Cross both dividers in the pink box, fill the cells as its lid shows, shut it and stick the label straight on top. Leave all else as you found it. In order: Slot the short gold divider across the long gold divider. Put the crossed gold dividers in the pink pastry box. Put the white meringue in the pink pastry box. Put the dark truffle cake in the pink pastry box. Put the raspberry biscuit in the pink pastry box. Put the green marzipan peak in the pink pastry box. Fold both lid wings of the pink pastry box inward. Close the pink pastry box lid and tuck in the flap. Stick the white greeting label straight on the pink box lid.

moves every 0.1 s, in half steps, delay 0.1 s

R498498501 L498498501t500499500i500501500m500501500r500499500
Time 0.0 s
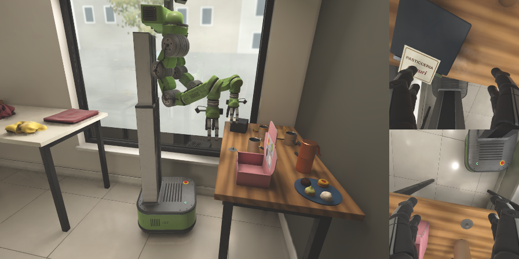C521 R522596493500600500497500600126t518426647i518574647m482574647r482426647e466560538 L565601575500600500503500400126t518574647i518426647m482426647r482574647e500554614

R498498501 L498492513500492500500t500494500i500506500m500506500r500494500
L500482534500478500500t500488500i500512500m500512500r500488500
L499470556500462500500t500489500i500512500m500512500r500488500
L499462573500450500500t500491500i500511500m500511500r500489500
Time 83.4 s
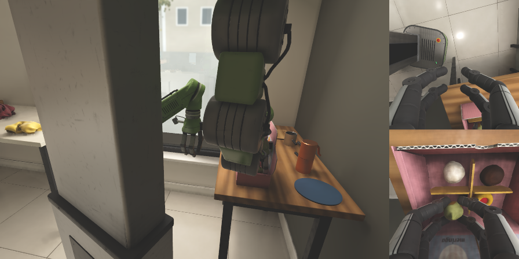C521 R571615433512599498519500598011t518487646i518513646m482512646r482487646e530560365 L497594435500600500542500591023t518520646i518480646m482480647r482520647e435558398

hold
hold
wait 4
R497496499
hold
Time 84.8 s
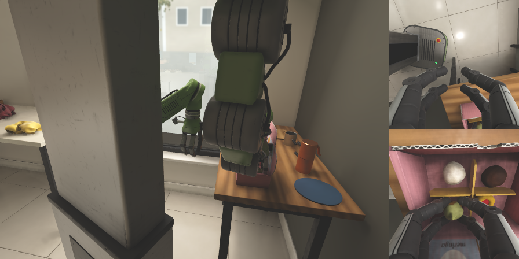C521 R571616433512599498519500598011t518487646i518514646m482512646r482487646e530560364 L497594435500600500542500591023t518520646i518480646m482480647r482520647e435558398

Rt500498500i500502500m500502500r500498500
Rt500497500i500503500m500503500r500497500
Rt500494500i500506500m500507500r500494500
hold
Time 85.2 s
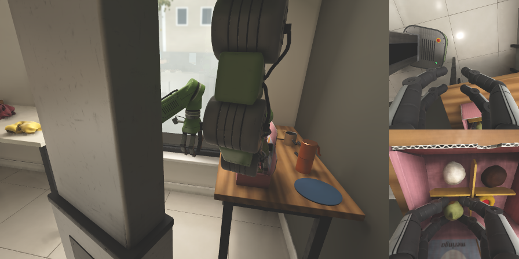C521 R571616433512599498519500598016t518484646i518516646m482514646r482485646e530560364 L497594435500600500542500591023t518520646i518480646m482480647r482520647e435558398

Rm500505500
hold
R497498499r500499500
R497490499m500501500
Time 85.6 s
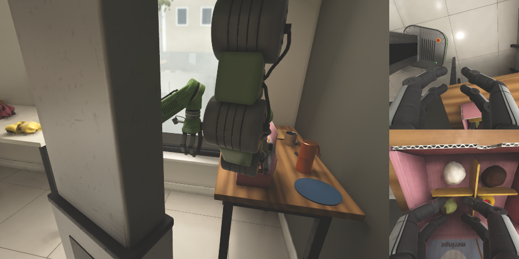C521 R571616433512599498519500598026t518479646i518521646m482520646r482480646e530560364 L497594435500600500542500591023t518520646i518480646m482480647r482520647e435558398

R496478499
R491460499
R483448500
R472446504
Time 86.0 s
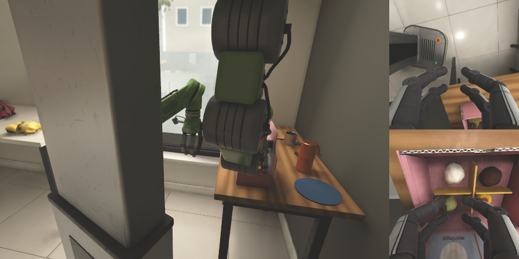C521 R570612433512599498519500598026t518479646i518521646m482521646r482479646e530559364 L497594435500600499542500591023t518520646i518480646m482480647r482520647e435558398

R466454506
R474472505
R489490500
hold
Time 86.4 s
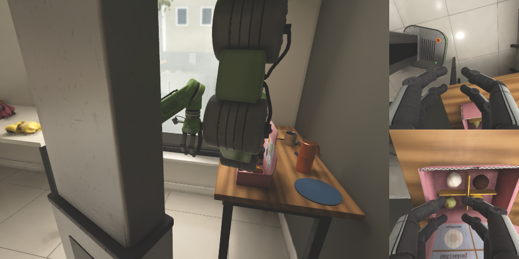C521 R564603434512599498519499598026t518479646i518521646m482521646r482479646e529557365 L497594435500600500542500591023t518520646i518480646m482480647r482520647e435558398

hold
hold
hold
R483482511499484503500t500501500i500499500m500498500r500502500
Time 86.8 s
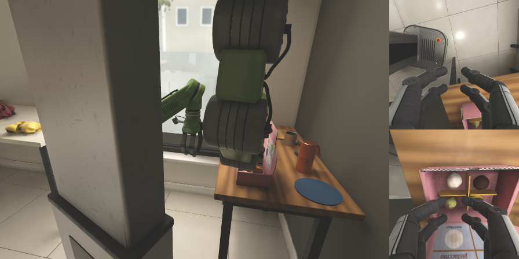C521 R564603434512599498519500598026t518479646i518521646m482521646r482479646e529557365 L498594435500600500542500591023t518520646i518480646m482480647r482520647e435558398

R468464522498468505500t500503499i500496499m500495499r500504499
R458450532496452508500t500501500i500499500m500499500r500501500
R459446534496442508500t500503499i500496499m500496499r500504499
R464444535496434508500t500500501i500499500m500499500r500501500
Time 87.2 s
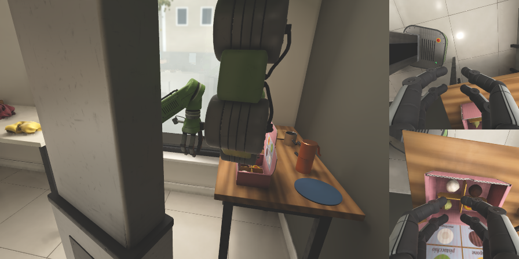C521 R559597438509600499499502600022t518481646i518519646m482518646r482481646e529553368 L497594435500600500542500591023t518520646i518480646m482480647r482520647e435558398

R472444534496432508500i500501501m500501501r500499501
R484442531496432508500
R494442530498432507500t500499500r500498501
R506442528500434506500m500501500
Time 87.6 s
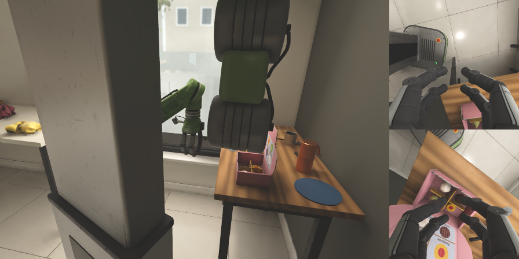C521 R553585445504600499453503588023t518481647i518519646m482519647r482481646e530544375 L497594435500600500542500591023t518520646i518480646m482480647r482520647e435558398

R516442526500438506500
R520450520499450504500
R519460517501464502500
R510478509501480502500
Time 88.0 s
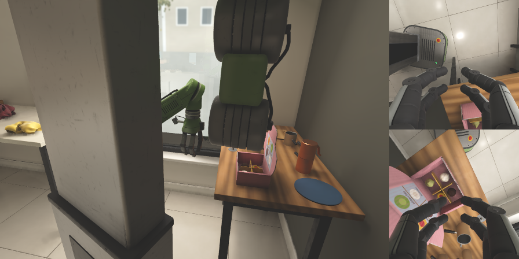C521 R556574451500600500420500561024t518480647i518520647m482520647r482481647e533534381 L497594435500600500542500591023t518520646i518480646m482480647r482520647e435558398

R503490501500492500500
hold
hold
hold
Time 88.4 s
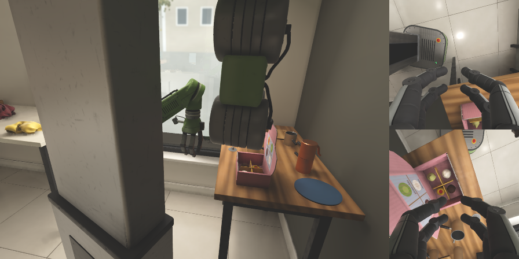C521 R557571452500600500415500553024t518480647i518520647m482520647r482481647e534531382 L497594435500600500542500591023t518520646i518480646m482480647r482520647e435558398

B500504496
B501510489
B501518480
B502526473
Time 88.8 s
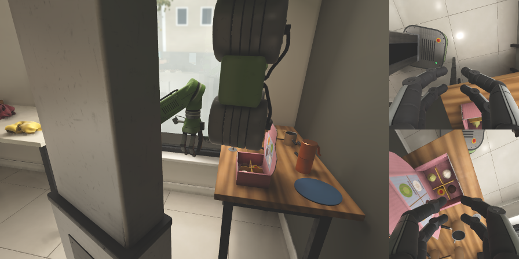C521 R557571452500600500416500554024t518480647i518520647m482520647r482481647e533531382 L498594436500600500543500590023t518520646i518480646m482480647r482520647e434558400

B502533465
B504540457
B504546450
B505551445
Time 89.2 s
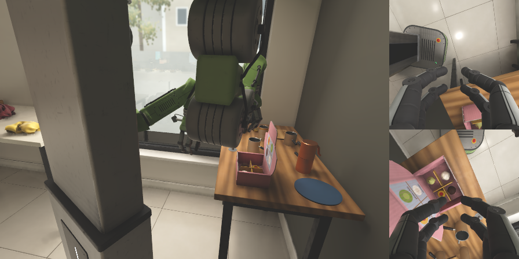C521 R556571451500600500422500562024t518480647i518520647m482520647r482481647e525531384 L495594441500600500552500586023t518520646i518480646m482480647r482520647e429558411

B506555440
B507560435
B507564431
B508566428
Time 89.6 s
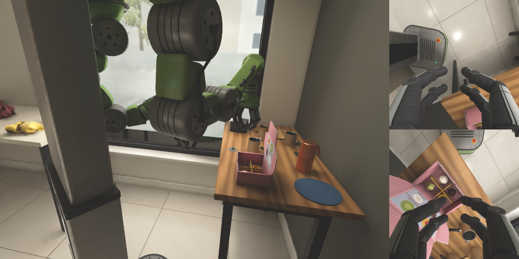C521 R554571450500600500433500574024t518480647i518520647m482520647r482481647e512531390 L492594450500600500565500576023t518520646i518480646m482480647r482520647e422558432

B508568426
B508569425
B508570424
B509568426
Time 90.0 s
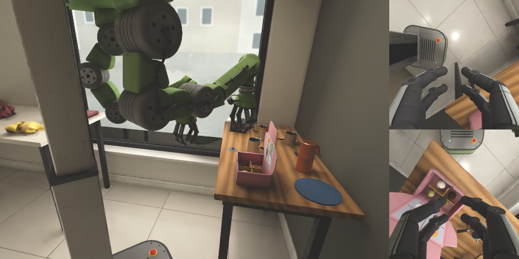C521 R550571450500600500450500587024t518480647i518520647m482520647r482481647e497531399 L490594463500600500580500560023t518520646i518480646m482480647r482520647e418558459

B508567427
B507565430
B507562433
B507558438
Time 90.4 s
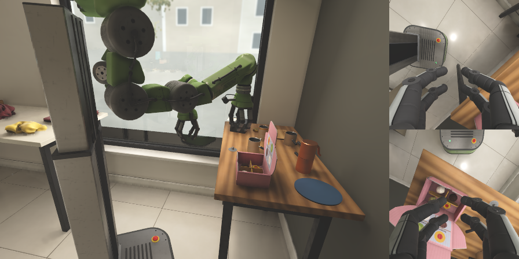C521 R547571450500600500470500595024t518480647i518520647m482520647r482481647e485531411 L491594475500600499591500542023t518520646i518480646m482480647r482520647e420558487

B506552443
B504547449
B503541455
B503535462
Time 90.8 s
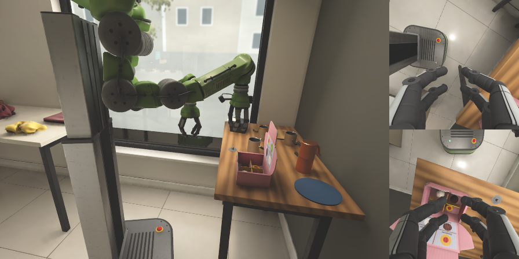C521 R545571451500600500486500599024t518480647i518520647m482520647r482481647e477531423 L494594485500600499596500527023t518520646i518480646m482480647r482520647e426558508

B503527470
B502521478
B500513486
hold
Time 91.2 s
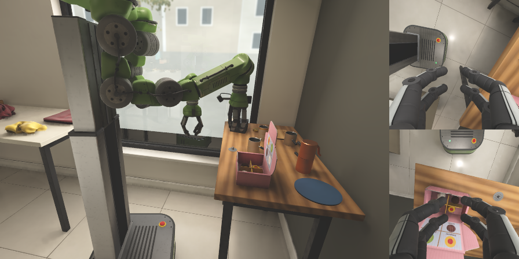C521 R544571451500600500495500600024t518480647i518520647m482520647r482481647e474531429 L496594490500600499598500518023t518520646i518480646m482480647r482520647e431558519

hold
hold
hold
hold
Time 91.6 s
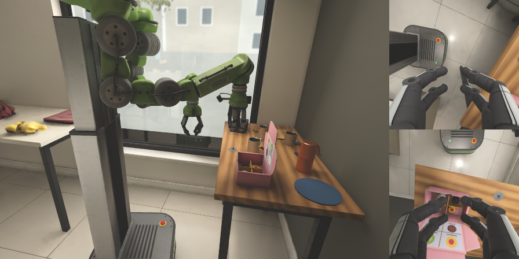C521 R544571450500600500496500600024t518480647i518520647m482520647r482481647e473531430 L496594490500600500599500517023t518520646i518480646m482480647r482520647e431558521

hold
hold
hold
hold
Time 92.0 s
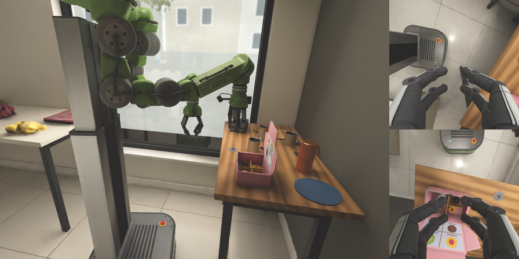C521 R544571451500600500496500600024t518480647i518520647m482520647r482481647e473531430 L497594490500600500599500517023t518520646i518480646m482480647r482520647e431558520

hold
R497504499 L497504499
R498516501e502518499 L498516501e502518499
R498534501e500534500 L500534500e502534499
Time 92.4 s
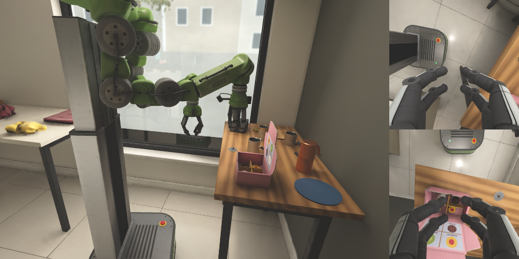C521 R544572450500600500496500600024t518480647i518520647m482520647r482481647e473532430 L496594490500600500599500517023t518520646i518480646m482480647r482520647e431558521

R498548501e500546500 L500548500e500546500
R497550499e500550500 L498550501e500550500
R497550499e500552500 L497552499e500552500
R497544499e502546499 L497544499e502546499
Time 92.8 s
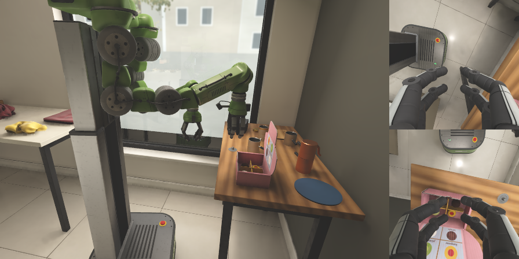C521 R544581451500600500496500600024t518480647i518520647m482520647r482481647e473540430 L497603490500600500599501516023t518520646i518480646m482480647r482520647e431566521

R498532501e503536501 L497532499e503538497
R498514501e504520501 L498514501e503520497
Re503508501 Le502506499
hold
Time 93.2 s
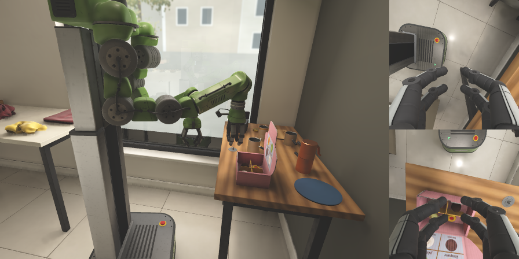C521 R544588451500600500496500600024t518480647i518520647m482520647r482481647e473548430 L497610490500600500599500517023t518520646i518480646m482480647r482520647e431574520

hold
hold
R499498468502482499500 L524486496500502500500
R501496434504462499500 L552472490500504500500
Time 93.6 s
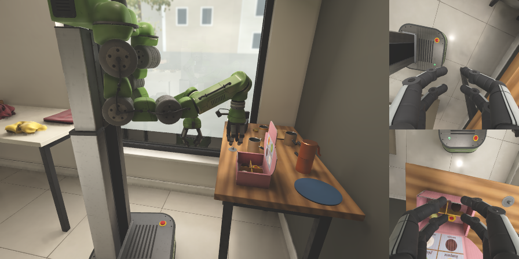C521 R544587450500600500495500600024t518480647i518520647m482520647r482481647e473548430 L497610490500600500599500516023t518520646i518480646m482480647r482520647e431574521

R503490403506444498500 L578458487500506500500
R505482390508434497500 L594452483500506500500
R515470390507428495500 L604448481499508498500
R529462398506424494500e529476462 L606448483499510498500
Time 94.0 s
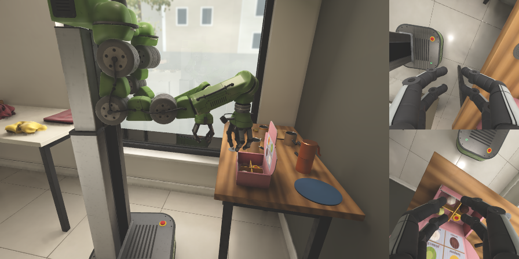C521 R545585430501600505456496590024t518480647i518520647m482520647r482481647e471545423 L514602487499600499599501512023t518520646i518480646m482480647r482520647e445568515

R551458411507424491500 L607448484497514499500
R569460426507426491500 L608448486495516498500
R587466447507426489500 L609444488493518498500
R597474467506430487500 L606442487491518499500
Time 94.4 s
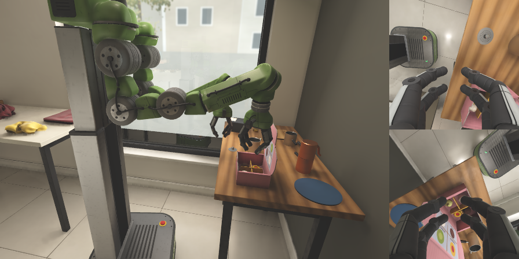C521 R557577413502599512416495554024t518480647i518520647m482520647r482481647e480538415 L536591484498600497600502502023t518520646i518480646m482480647r482520647e466557508

R588488485505444490500 L607442484490518497500
R568498499503460490500 L607448478489518498500
R536500506502478493500 L607456472489516498500
R511498507 L607464466489514498500
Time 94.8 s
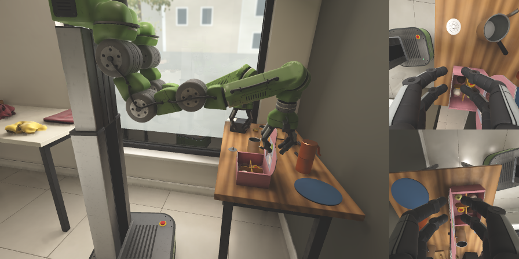C521 R574575410502599517402499521024t518480647i518520647m482520647r482481647e496529411 L559581479496600491599503489023t518520646i518480646m482480647r482520647e487546504

L603474462488510496500
L597480463490508495500
L579486467492506496500
L559490474494504496500
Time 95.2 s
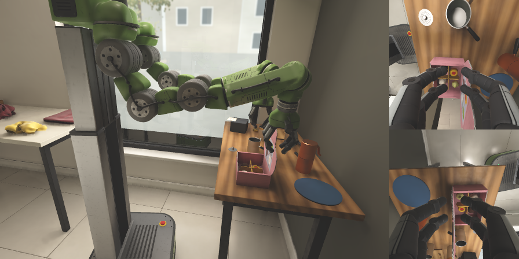C521 R574575410503599517402500519024t518480647i518520647m482520647r482481647e497529411 L580576471495599485598502482023t518520646i518480646m482480647r482520647e507533500

L531496487
L509498495
hold
hold
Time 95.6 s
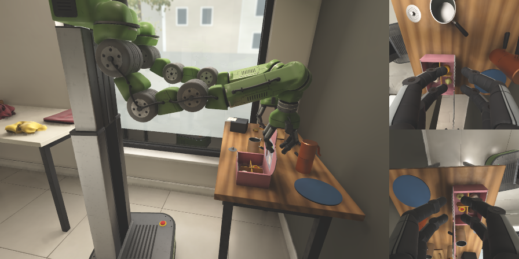C521 R574575410503599517402500519024t518480647i518520647m482520647r482481647e497529411 L586575468496599483598501481023t518520646i518480646m482480647r482520647e514524498

hold
hold
L495500504
hold
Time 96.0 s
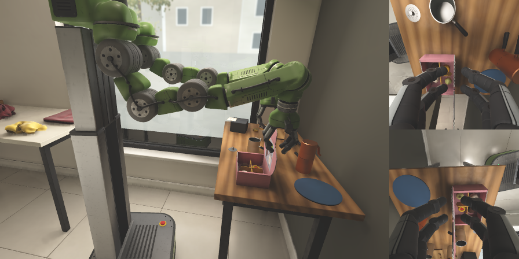C521 R574575410503599517402500520024t518480647i518520647m482520647r482481647e497529411 L586575468497599483598500481023t518520646i518480646m482480647r482520647e513525498

hold
hold
R503522508500498500500 L492522501500498500500
R509544512500496500500 L491546499
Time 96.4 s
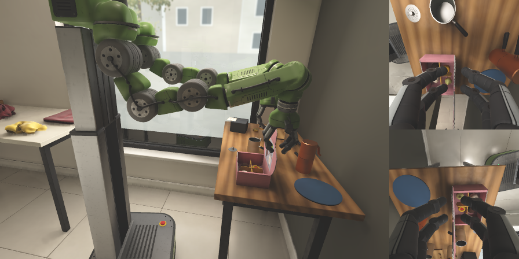C521 R574575410503599517402500519024t518480647i518520647m482520647r482481647e497529411 L586575469497599483598500481023t518520646i518480646m482480647r482520647e513525498

R506556511 L491558499498498501500
R502550506 L496548499
R497532503 L496530499500498500500
hold
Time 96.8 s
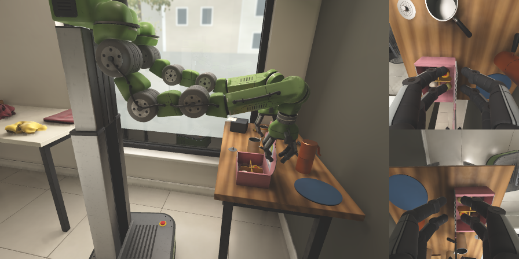C521 R576586412502599517402499518024t518480647i518520647m482520647r482481647e498535411 L585586468497598483598500482023t518520646i518480646m482480647r482520647e512530498

hold
hold
L495498504
hold
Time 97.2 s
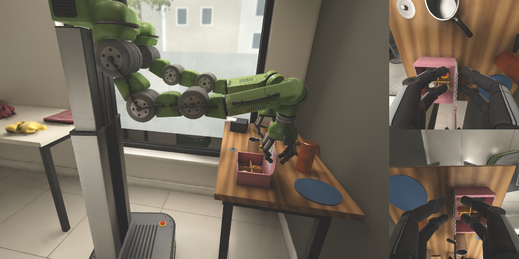C521 R576587412503598517402500518024t518480647i518520647m482520647r482481647e497536411 L585587468497598483598500483023t518520646i518480646m482480647r482520647e512531498

Rt500505500i500495500m500495500r500505500 Lt500495500i500505500m500506500r500494500
hold
Rt500505500i500495500m500495500r500505500 Lt500495500m500506500
Rt500505500i500495500m500495500r500505500 Lt500495500i500505500m500506499r500494499
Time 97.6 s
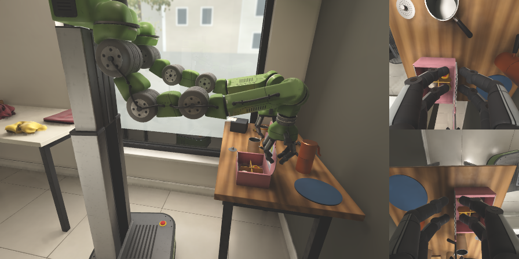C521 R576587412503598517402500518016t518484647i518516647m482516647r482484647e498536411 L585587468497598483598500483015t518515646i518484646m482485647r482515647e512531498

Rt500505500i500495500m500495500r500505500 Lt500495500i500505500m500506499r500494499
Rt500505500i500495500m500495500r500505500 Lt500495500m500506500r500495500
Rt500505500i500495500m500495500r500506500 Lt500495500i500505500m500505500r500496500
Rt500505500i500495500m500495500r500506500 Lt500495500i500505500m500505500r500496500
